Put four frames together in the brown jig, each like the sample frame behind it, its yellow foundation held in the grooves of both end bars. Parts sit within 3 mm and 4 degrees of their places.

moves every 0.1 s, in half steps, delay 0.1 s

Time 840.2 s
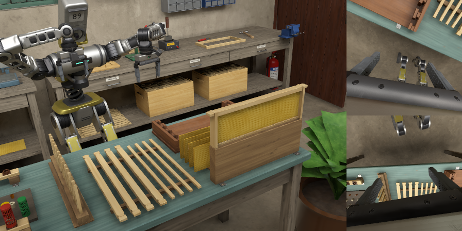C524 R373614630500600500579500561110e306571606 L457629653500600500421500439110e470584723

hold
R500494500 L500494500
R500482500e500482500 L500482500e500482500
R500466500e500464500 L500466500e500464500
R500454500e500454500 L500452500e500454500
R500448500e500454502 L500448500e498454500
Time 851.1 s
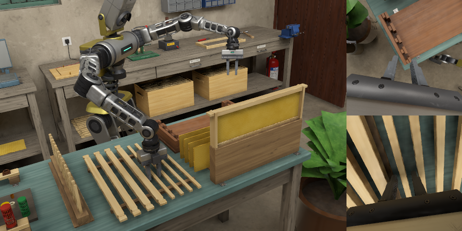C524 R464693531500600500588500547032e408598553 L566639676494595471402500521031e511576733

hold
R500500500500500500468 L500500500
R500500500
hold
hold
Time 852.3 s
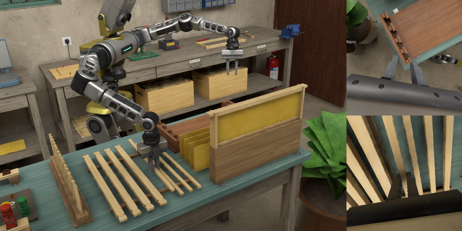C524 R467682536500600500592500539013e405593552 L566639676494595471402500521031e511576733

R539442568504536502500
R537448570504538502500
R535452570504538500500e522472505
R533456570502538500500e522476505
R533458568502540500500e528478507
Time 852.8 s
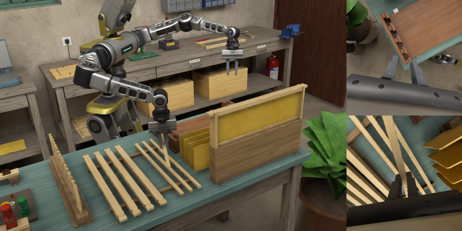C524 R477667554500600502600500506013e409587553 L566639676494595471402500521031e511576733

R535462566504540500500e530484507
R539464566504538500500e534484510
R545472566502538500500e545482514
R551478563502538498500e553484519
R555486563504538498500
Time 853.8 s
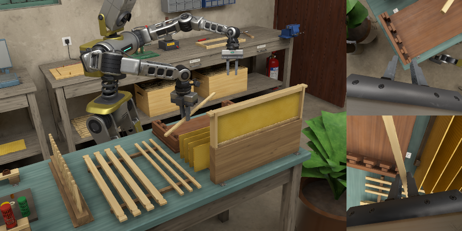C524 R503657589504600505579500438013e437582565 L566639676494595471402500521031e511576733

R561528563502540498500e566506549
R561536563502538498500e563512553
R559548559500536496500e561526555
R553556555500534496500e553538553
R534554536500520498500e534536538
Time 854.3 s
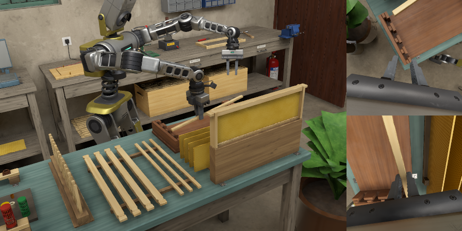C524 R520668606507600504552500415013e455588580 L566639676494595471402500521031e511576733

R515544515
R504524502500502498500
R500508500
R498500498500500500500
hold
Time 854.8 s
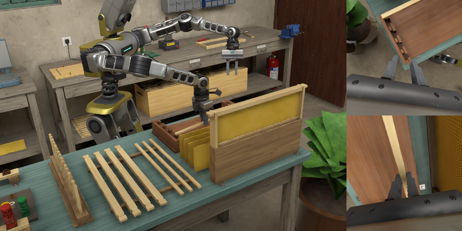C524 R523675609508600504547500411013e457592582 L566639676494595471402500521031e511576733

R500500500
R500508502
R498518502
R498528500
R500534498
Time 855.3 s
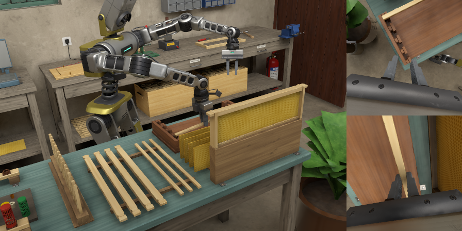C524 R522678610508600504547500412013e457594583 L566639676494595471402500521031e511576733

R498536496
R494534496
R496530498498500504500
R498526500496500508500
R500524500496500510500
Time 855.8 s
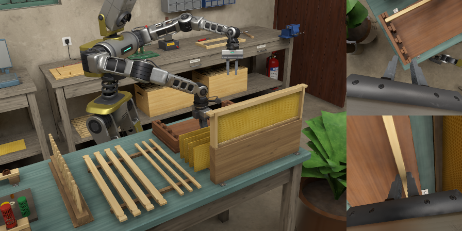C524 R522687609506600503547500412013e459599585 L566639676494595471402500521031e511576733

R500518500496500510500
R500510500
hold
hold
R500502500500500500519
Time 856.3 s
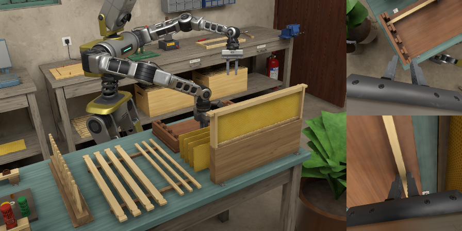C524 R522690609500600500547500412013e461602589 L566639676494595471402500521031e511576733

hold
hold
hold
R500486500
R500462500
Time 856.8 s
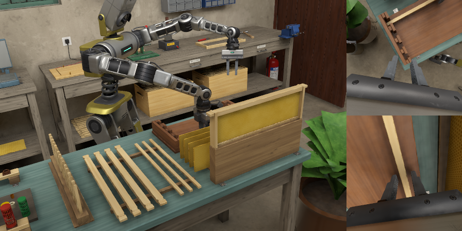C524 R522690609500600500547500412032e461601588 L566639676494595471402500521031e511576733

R493442490500492500500
R477434475500478500500
R464436462500470500500
R460444454500466500500
R458452452500462502500
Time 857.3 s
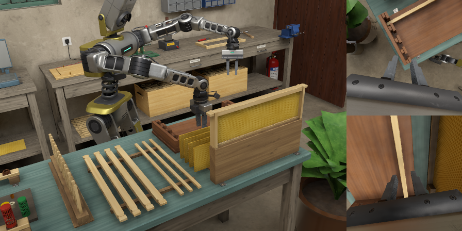C524 R516674603501600500561500421032e453590577 L566639676494595471402500521031e511576733

R458458452500462502500
R458464450500464500500e452470460
R460468450500464500500
R458472450500462502500
R458476450500462502500
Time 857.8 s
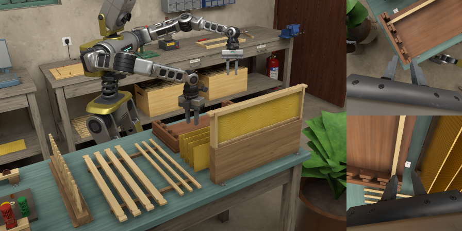C524 R505664590501600500584499446032e440583566 L566639676494595471402500521031e511576733

R459480448500464500500
R459484448500464500500
R459488446500462502500
R459492446500462502500
R457496446500464500500
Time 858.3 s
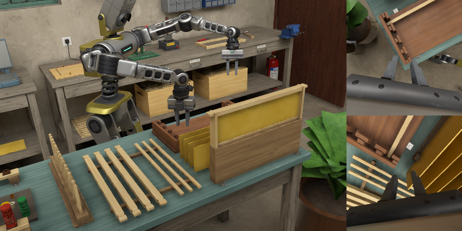C524 R494659575500600500598500479032e425583559 L566639676494595471402500521031e511576733

R455498446500464500500
R455500444500462500500
R457504444500462500500e453500488
R455508444500464500500e456502490
R455510442500464500500e454508490
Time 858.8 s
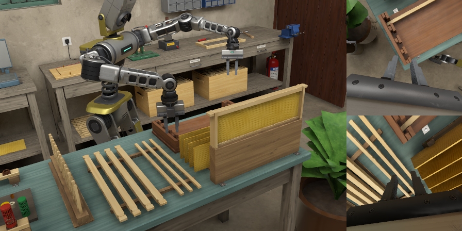C524 R482659560500600500599500513032e411584554 L566639676494595471402500521031e511576733

R453512438498462500500e454516490
R453514436498464500500
R459514444500470502500
R470510458500478502500
R483506475500486500500
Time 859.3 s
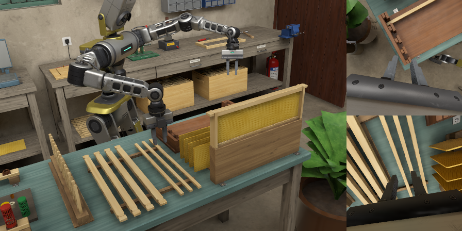C524 R470663544500600500590500543032e401588552 L566639676494595471402500521031e511576733

hold
R500500498
hold
hold
R500526500
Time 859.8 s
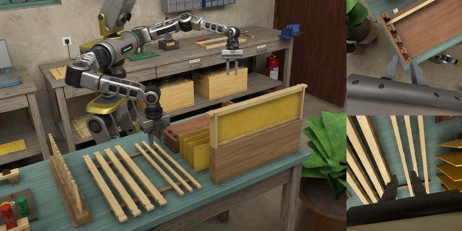C524 R469663542500600500588500547032e400588552 L566639676494595471402500521031e511576733

R500554500
R500578500
R500588500
R500588500
R500578500498500500500
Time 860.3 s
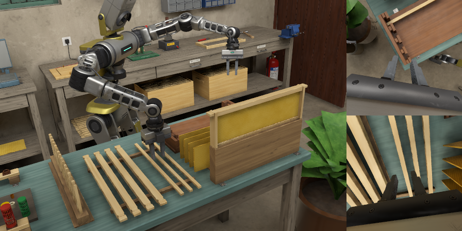C524 R469681542500600500588500547032e406594553 L566639676494595471402500521031e511576733

R500558500
R500540500
R500522500
R500510500
hold
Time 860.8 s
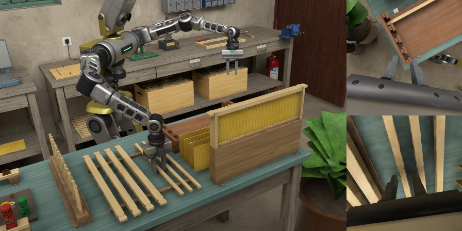C524 R469693542500600500588500547032e410598553 L566639676494595471402500521031e511576733

hold
R500500500500500500468
hold
hold
hold
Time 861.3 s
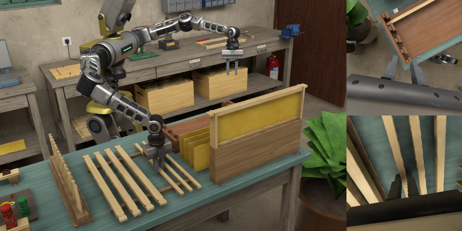C524 R469693542500600500588500547013e410598553 L566639676494595471402500521031e511576733

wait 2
R500472502
R502446510500502500500
R506436536502516500500
R513438563502530500500
R520444573502536502500
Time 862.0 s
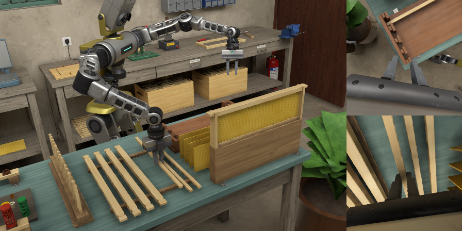C524 R470682548500600500592500540013e406593552 L566639676494595471402500521031e511576733

R524450575502538502500
R528458574504538500500
R532466572504538500500
R539474570504538500500
R541478568502538500500
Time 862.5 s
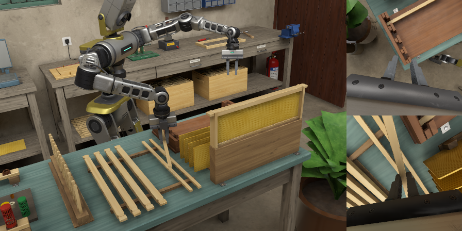C524 R477671567500600502600500505013e412590554 L566639676494595471402500521031e511576733

R543482568502538500500e551484515
R543488568502538500500
R545492566502538500500
R547494564504538498500
R547496564504540498500
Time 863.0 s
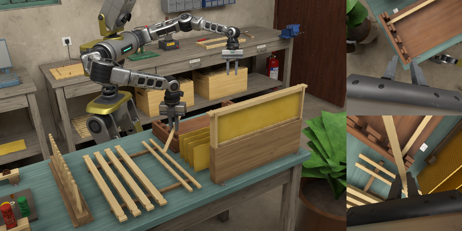C524 R489667586501600504595500470013e427587559 L566639676494595471402500521031e511576733

R547498564502540498500
R549500565502538498500
R551500565502538498500
R553502565502538498500e560496543
R555504565500538498500
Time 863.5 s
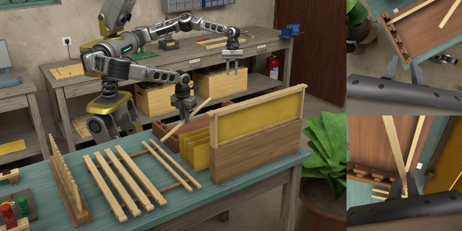C524 R502667603504600505579500438013e443588568 L566639676494595471402500521031e511576733

R557506567500538498500
R561508569502538498500
R563514567502536498500
R561520565502534498500
R540528544500520498500
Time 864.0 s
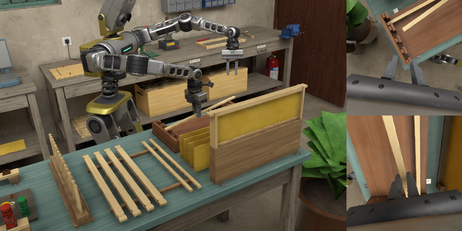C524 R518669622506600504553501415013e459591585 L566639676494595471402500521031e511576733

R519532519500508498500
R506522504
hold
R500500500
hold
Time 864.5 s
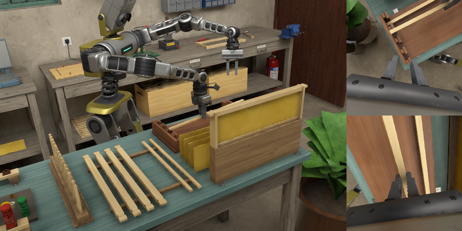C524 R523675626507600504547500412013e461595588 L566639676494595471402500521031e511576733

R500502498
R500508498
R500518500
R498528500
R498534500
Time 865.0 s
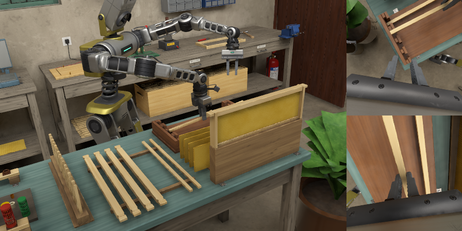C524 R522678626507600504547500412013e461597589 L566639676494595471402500521031e511576733

R496536498
R494534496
R496532498498500502500
R500528498496500508500
R500526500494500510500
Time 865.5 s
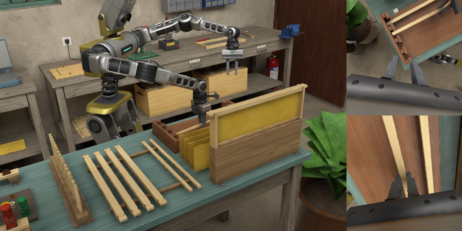C524 R522687625504600503547500412013e462602591 L566639676494595471402500521031e511576733

R500520500494500510500
R500512502
hold
hold
R500502500500500500519
hold
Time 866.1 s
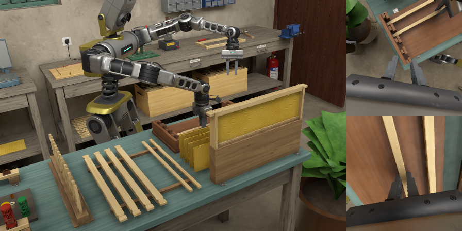C524 R522690626500600500547500412013e464604595 L566639676494595471402500521031e511576733

hold
hold
R500486500
R498462498
R489444487500492500500
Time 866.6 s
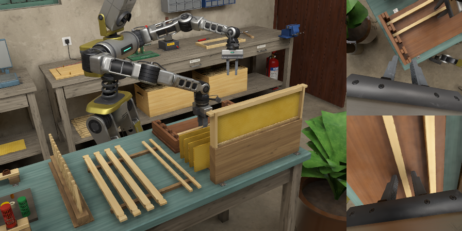C524 R522688625500600500547500412032e463602594 L566639676494595471402500521031e511576733

R471442471500480500500
R458448456500470500500
R454454450500464500500
R456460450500462502500e457460446
R456464450500462502500
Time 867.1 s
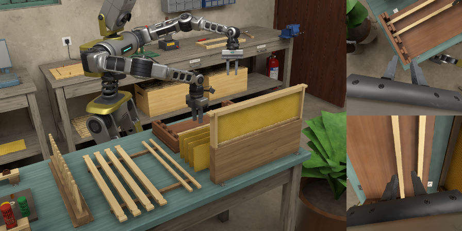C524 R513674616501600500566499425032e454591579 L566639676494595471402500521031e511576733

R456468450502464502500
R459472448500464502500
R461476448500462500500
R461480448500462500500
R461484446500464500500
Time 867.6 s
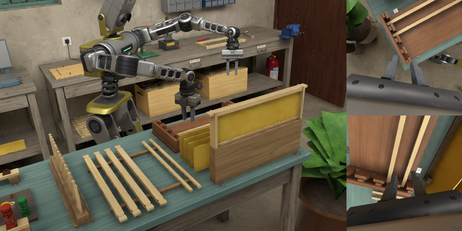C524 R501666602501600500588500453032e441586567 L566639676494595471402500521031e511576733

R461486446500464502500
R461490444500464502500
R463492444500462500500
R465496442500462500500
R465498440500464502500
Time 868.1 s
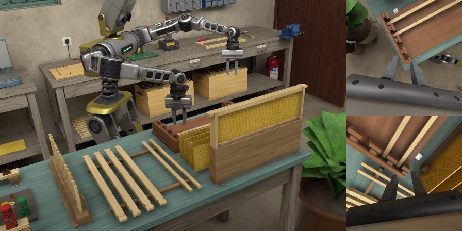C524 R491663587501600500599499486032e426586558 L566639676494595471402500521031e511576733

R465498438500464502500e451498482
R465498438500462500500e451498484
R465498436500462500500e451502486
R465502434498462500500e453504488
R465502432498464500500
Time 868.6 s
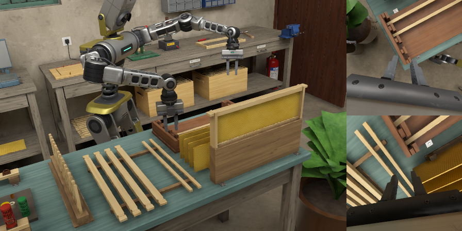C524 R481662570500600500598500520032e413586554 L566639676494595471402500521031e511576733

R467502430500464500500
R471502436500468500500
R478504453500478500500
R487502471500488500500
hold
